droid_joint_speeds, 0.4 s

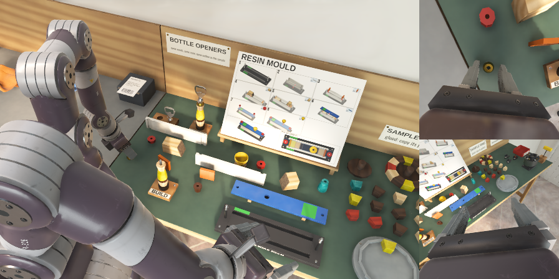R joints 31 -16 20 147 115 39 29, 381 -233 339, 81 18 -55, 24 -97 4, 94. L joints 67 7 75 101 133 21 -6, 210 392 36, 32 7 -94, 24 -97 1, 43. Torso joints 772. Base. Camera 144 -449 961, 28 62 -73, 92 -39 2

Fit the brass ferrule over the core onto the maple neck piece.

[-0.01, 0.00, 0.00, 0.00, 0.01, 0.00, 0.00, 0.00, -0.04, 0.15, 0.12, -0.24, 0.09, 0.02, -0.05, 0.55, 0.000, 0.000, 0.000, 0.000]
